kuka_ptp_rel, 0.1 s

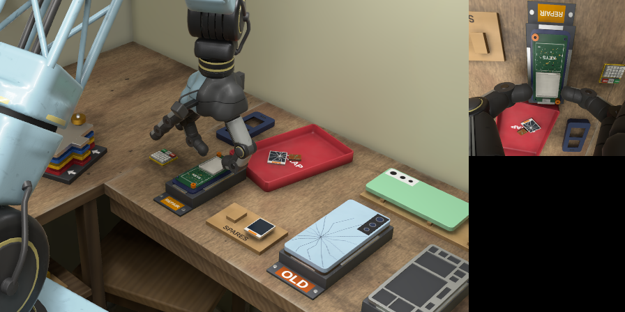R joints -4 39 12 106 -13 36 -58, 692 147 50, 0 0 -100, 15 99 0, 41, tips 0 -33 158, 30 125 157, 0 31 160, -30 122 159. Torso joints 476. Camera -268 -545 806, 70 47 -53, 57 -82 2

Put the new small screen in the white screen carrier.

PTP_REL {A1 1.55, A2 -1.00, A3 0.27, A4 1.77, A5 -0.06, A6 -0.79, A7 -1.33}
GRIP(30.7)
SET_thumb({thumb_x 0.0, thumb_y 3.7, thumb_z -2.0})
SET_index({index_x 0.0, index_y -2.1, index_z 1.6})
SET_middle({middle_x 0.0, middle_y -6.1, middle_z -3.2})
SET_ring({ring_x 0.0, ring_y -1.8, ring_z 0.8})
